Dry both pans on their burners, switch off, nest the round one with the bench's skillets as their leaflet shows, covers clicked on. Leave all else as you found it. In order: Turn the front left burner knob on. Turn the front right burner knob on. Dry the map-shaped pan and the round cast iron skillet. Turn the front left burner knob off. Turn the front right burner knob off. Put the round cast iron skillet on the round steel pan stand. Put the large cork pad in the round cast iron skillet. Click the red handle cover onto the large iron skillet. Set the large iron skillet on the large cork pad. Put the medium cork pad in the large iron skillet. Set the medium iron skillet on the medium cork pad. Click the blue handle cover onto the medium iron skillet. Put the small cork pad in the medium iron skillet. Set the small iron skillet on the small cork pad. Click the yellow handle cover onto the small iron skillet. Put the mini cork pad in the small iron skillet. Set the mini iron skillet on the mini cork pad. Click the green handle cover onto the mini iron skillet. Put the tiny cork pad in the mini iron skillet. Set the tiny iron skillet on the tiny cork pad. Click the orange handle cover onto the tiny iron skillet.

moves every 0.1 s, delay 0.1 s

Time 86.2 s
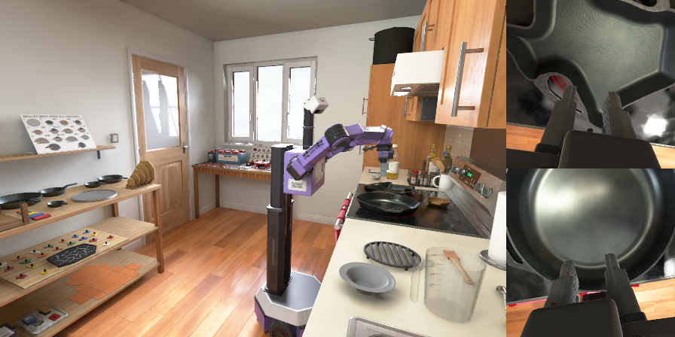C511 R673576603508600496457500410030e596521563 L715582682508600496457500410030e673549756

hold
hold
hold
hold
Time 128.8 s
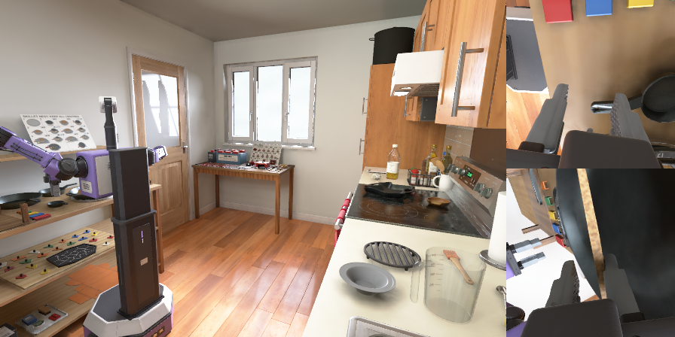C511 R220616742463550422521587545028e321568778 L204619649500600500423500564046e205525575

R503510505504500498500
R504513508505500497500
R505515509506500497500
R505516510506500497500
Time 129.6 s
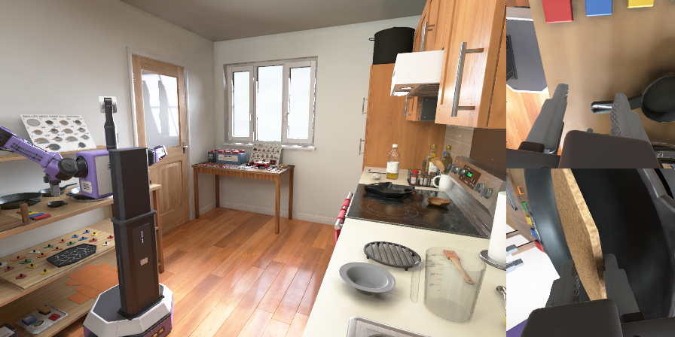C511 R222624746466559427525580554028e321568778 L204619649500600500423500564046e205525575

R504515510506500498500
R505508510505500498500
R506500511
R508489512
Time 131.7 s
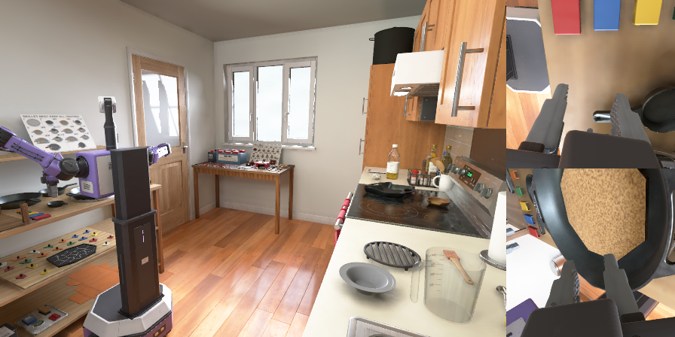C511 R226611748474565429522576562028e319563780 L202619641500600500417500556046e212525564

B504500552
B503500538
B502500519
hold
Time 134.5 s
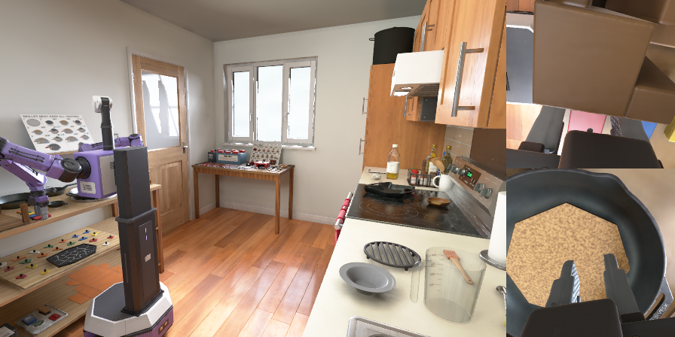C511 R200614738495599510480489597028e276544771 L201643621500600500410500543046e211535557

R493499501516494501500
hold
hold
hold
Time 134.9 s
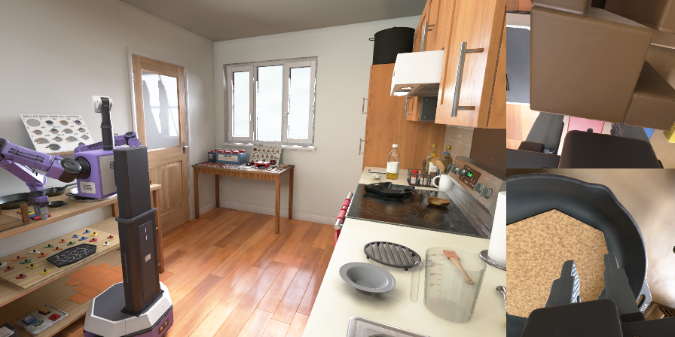C511 R198614739494597524475476594028e272541767 L201643621500600500410500543046e211535557

hold
hold
R499499500500500500497 L500500500500500500460
L500500500500500500460
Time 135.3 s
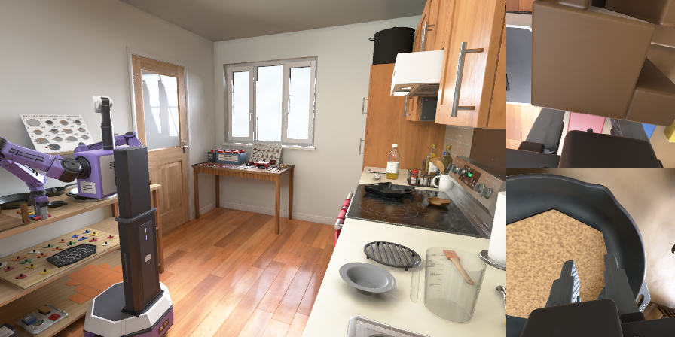C511 R198614739493597524475475594028e272541767 L201643621500600500410500543046e211535557

L500500500500500500460
R500500500 L500500500500500500490
R500500499500499500500e499504501 L500498500500500500490
R494501496502493500500 L501490500500500500490
R488501493504485500500 L501480501500501500500
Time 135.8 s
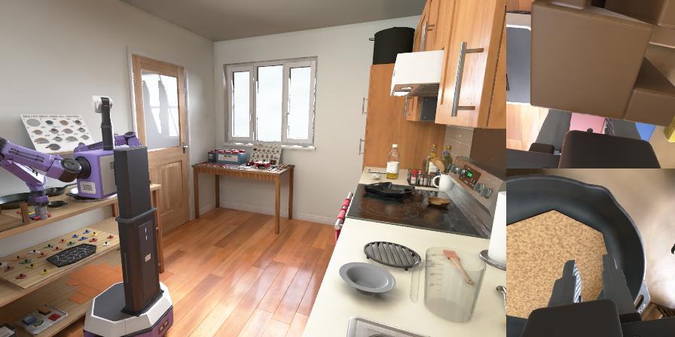C511 R198614738493597524474475593025e272542767 L201643621500600500410500543035e212535557

R483502490506479500500 L502472504500504500500
R481502488507476500500 L504469507500507500500e512489495
R480502487507475500500 L505468511500511500500e510490497
R480502487507475500500 L505468514500515500500e507491500
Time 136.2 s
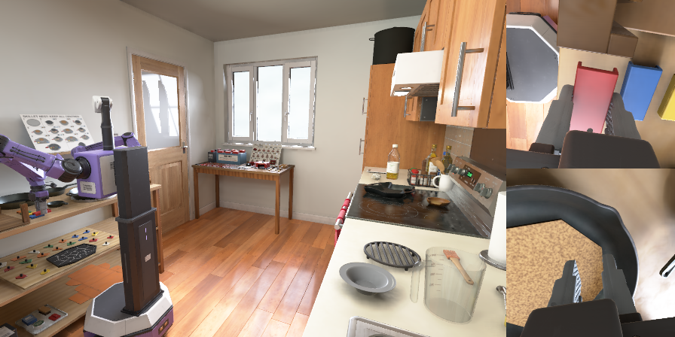C511 R193614736488595528455470584025e268542766 L201635622500600500412499547035e215532555

R480502488507475500500 L505470517500517499500e504491504
R479502488507475500500 L504472518499518499500e501492506
R479502487507475500500 L500476518500519499500
R479502487507475500500 L495480518500519500500
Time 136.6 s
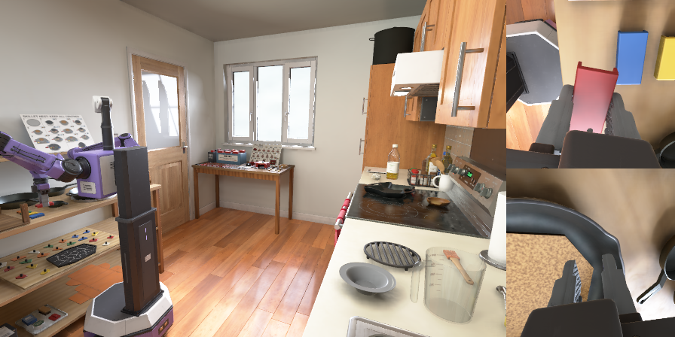C511 R186615732481593531435464567025e264544763 L203626627500600500421500562035e217529556

R479501486507474501500e490511496 L490485518500519500500
R479501486507474501500 L487489518500520500500
R480502487507475500500 L483493518500520500500
R480502487507475500500 L481495518500520500500
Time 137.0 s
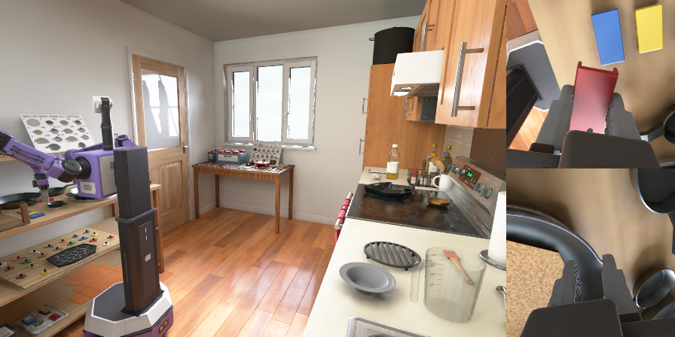C511 R180615727472591531419460543025e260547761 L200621633500600500436500577035e215528559

R480502486507475500500 L479497518500519500500
R479501486507475501500 L478498518501519500500e486509514
R479502486507475501500 L477499518501519500500e486510513
R480502486507475501500 L476500517501519500500e486511513
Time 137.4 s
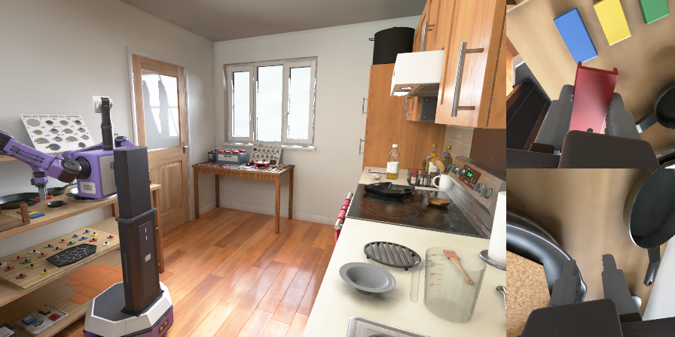C511 R173616723464589529411458517025e257549759 L193620639500600500454501589035e211529564

R480502485507474500500 L476500517500519500500e487510515
R480502485507474500500 L476500517500519500500
R480502486507474500500e493512496 L476500517500520500500
R480502486507475500500e493512496 L476500517500520501500
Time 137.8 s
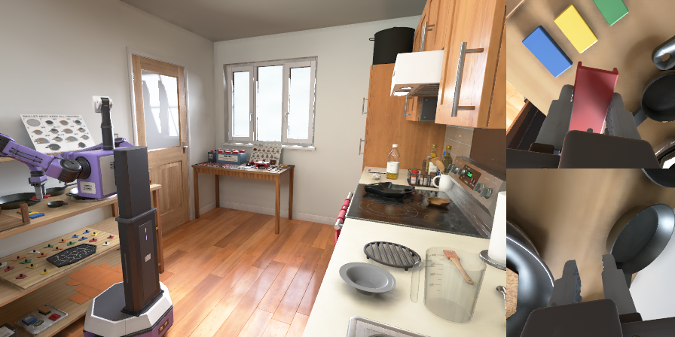C511 R167617719457587525410458488025e255552758 L186620644501600499473501596035e207533569

R480501485507475501500e493512496 L476499518501520501500
R480502485506475501500 L476500518501519501500
R480502485506475501500 L476500517501519500500
R480502485507475500500 L476500517500519500500
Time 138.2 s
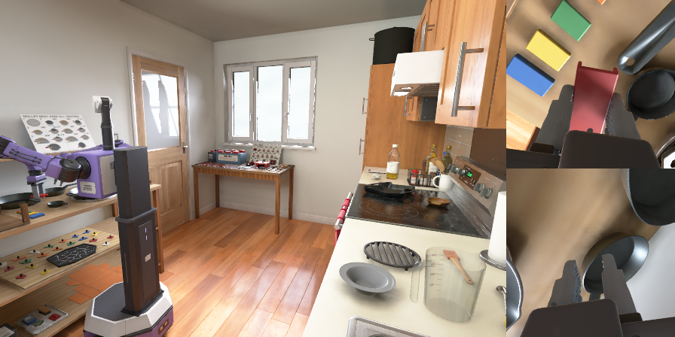C511 R160617714450585517418460458025e252556756 L177620650500600500497500600035e203536575

R480502486507475500500 L476500517500519500500
R480502486507476500500 L476500518500519500500e490514518
R479504488506477500500 L476500517500519500500
R478504489506478501500e492513492 L477500517500519500500
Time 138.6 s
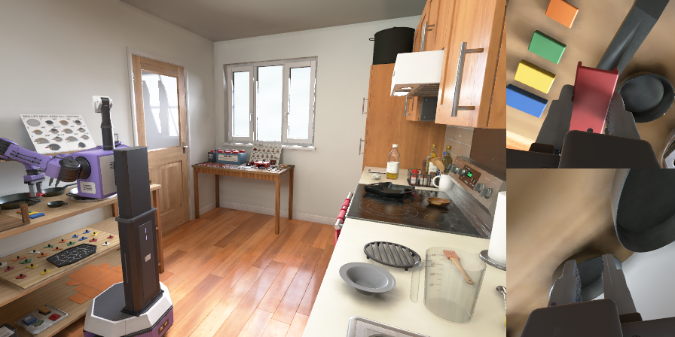C511 R154618710447584511430464438025e250558754 L171620655501600500515500599035e200539580

R476506493505480501500e491515491 L477501516500518501500
R474508496505482501500e489516488 L480503515501517501500
R470510501503486500500e487516484 L483506513501514501500
R467513507502490500500e487518482 L486510510500511500500
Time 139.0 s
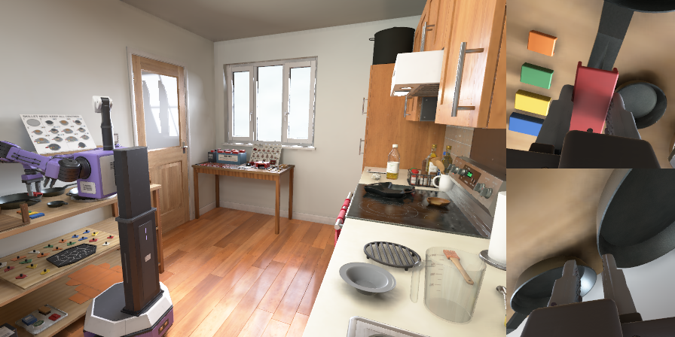C511 R146620708445584504445468423025e247562751 L164620660500600500534500594035e198543586

R464516512 L490514506500508500500
R464517515 L494517504
R473513513 L497514502
R484507508
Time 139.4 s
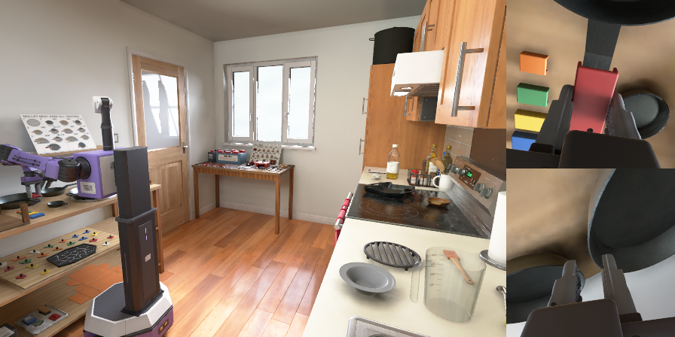C511 R135625711446584501451469419025e242567744 L161625662500600500542500591035e196547589

hold
hold
hold
hold
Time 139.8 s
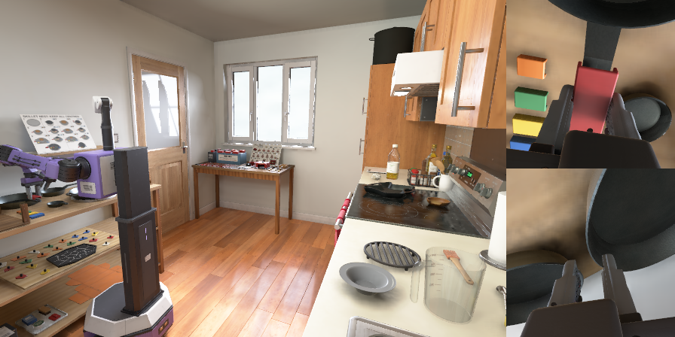C511 R133626712445584502451469419025e241569741 L160626662500600500543500590035e196548590

L500502500
L501504500
L501506500
L501507500
L500507499
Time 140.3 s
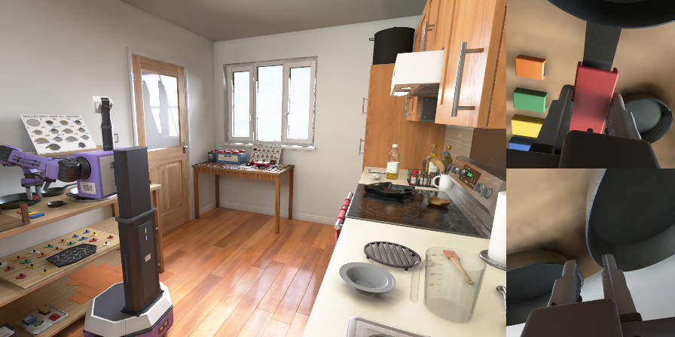C511 R133626712445584502451469419025e241569741 L161627662500600500543500591035e196549590

L500507499
hold
hold
hold
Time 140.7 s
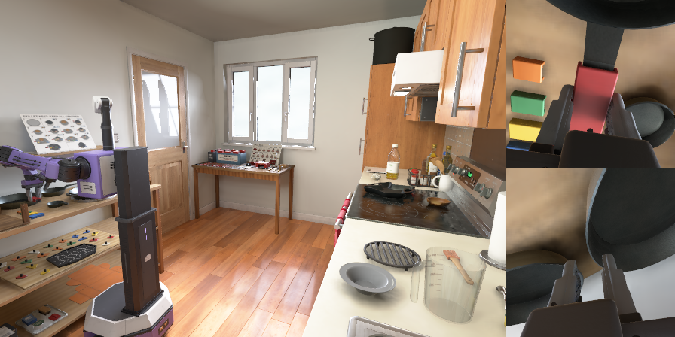C511 R133626712445584502451469419025e241569741 L160629662500600500543500590035e196550590

L500500500
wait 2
L500503500
L500506500
L500509500
L501510500
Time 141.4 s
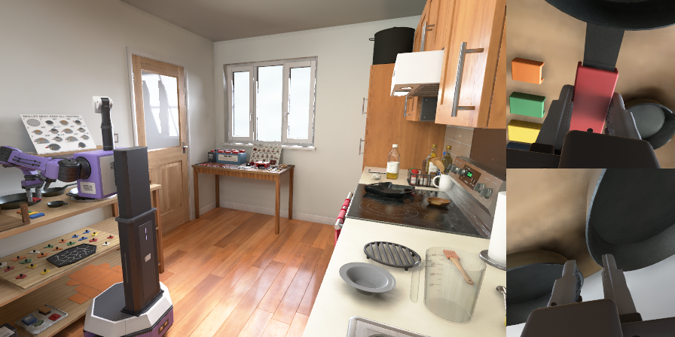C511 R133626712445584502451469419025e241569741 L160630662500600500543500591035e196550590

L501512500
L501515500
hold
hold
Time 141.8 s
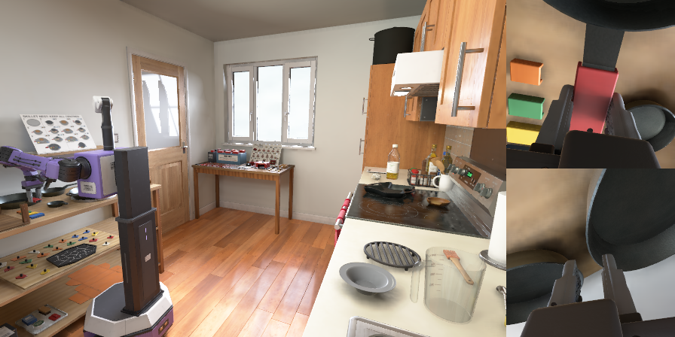C511 R133626712445583502451469419025e241569741 L160631662499600500542500591035e196550591

L500510499
L500506499
L500501499e499503498
L500498499
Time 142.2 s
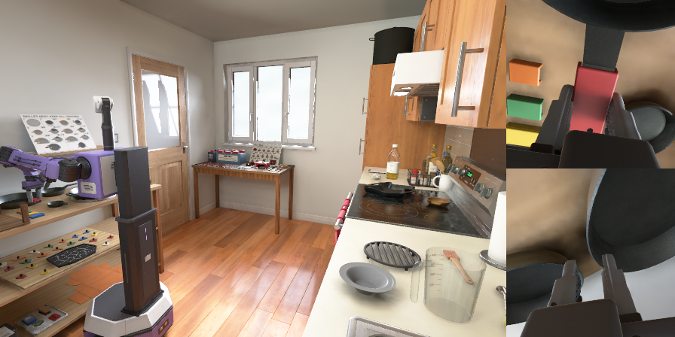C511 R133626712445583502451469419025e241569741 L160631662499600500542500591035e196550591

L500496499
L501495499
hold
hold
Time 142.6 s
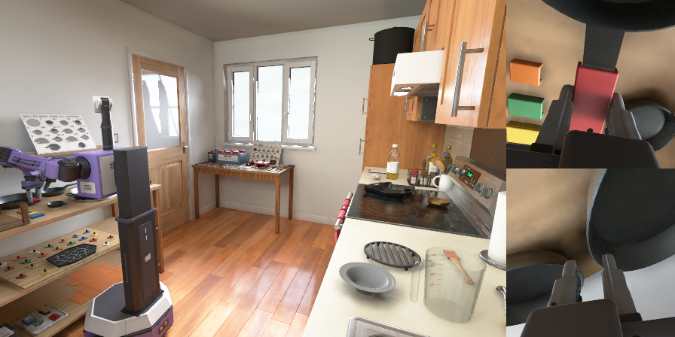C511 R133626713445584502450469419025e241569741 L160631662500600500542500591035e195550590

L501495500
hold
hold
L501496500500500501511
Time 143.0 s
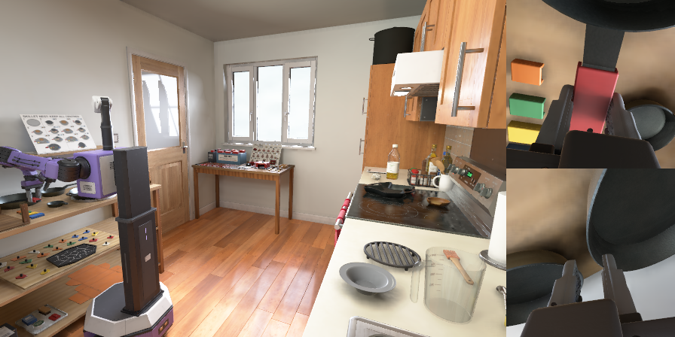C511 R132626712445584502450469419025e241569741 L160630662501600500542500591035e195550590

L501496500
hold
hold
L500499500
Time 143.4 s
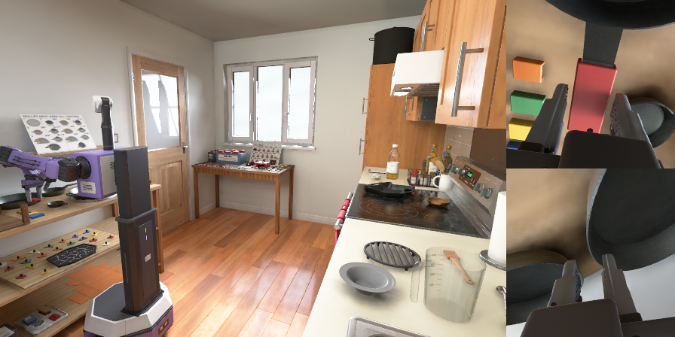C511 R133626712445583502451469419025e241569741 L161629662500600500542500591046e196550590

L499486500
L497472499501500501500
L485467496504498504500
L471470492507497508500e503494483
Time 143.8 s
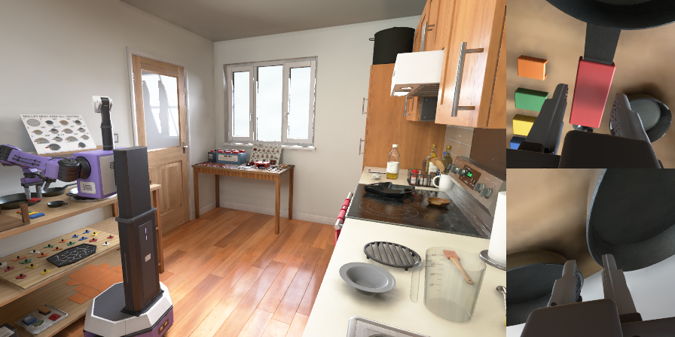C511 R133626712445584502451469419025e241569741 L159623662498600501542500591046e197547589

L454477487510496513500e502501477
L442483484512495517500e502506473
L434486482514494519500
L432487481515494520500
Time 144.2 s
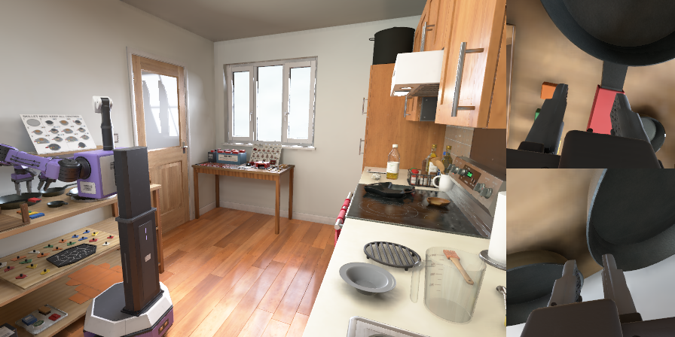C511 R133626712445584502451469419025e241569741 L146617659486598511539496592046e197547584

L431487481516494520500
L432488481515494520500e501513480
L435493483514494519500e499516486
L441499486512495517500e497518493
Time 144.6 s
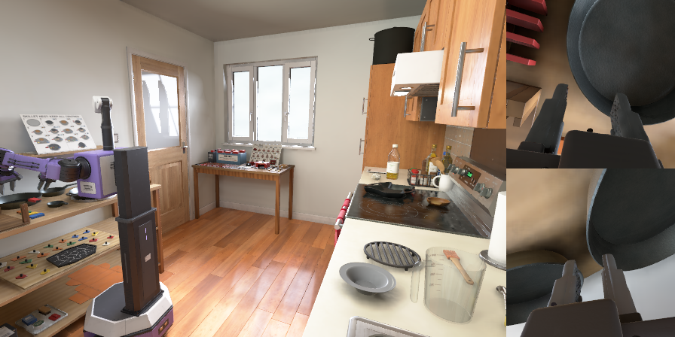C511 R133626712445584502451469419025e241569741 L122613652463589526534487593046e197551576

L451511492509496513500e495520502
L461522498506497509500
L469533503
L476537506
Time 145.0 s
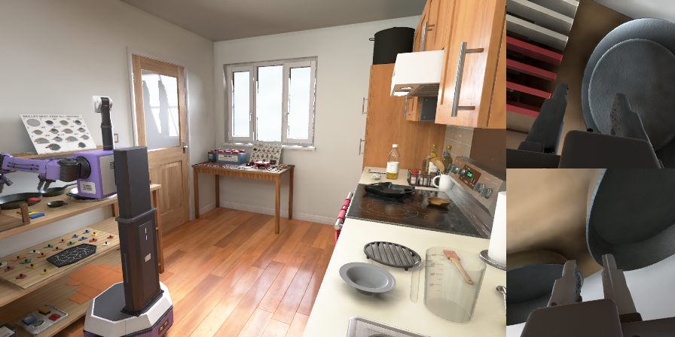C511 R133626712445584502451469419025e241569741 L110617651453582531532483593046e196556576

L484530506501500502500
hold
hold
hold
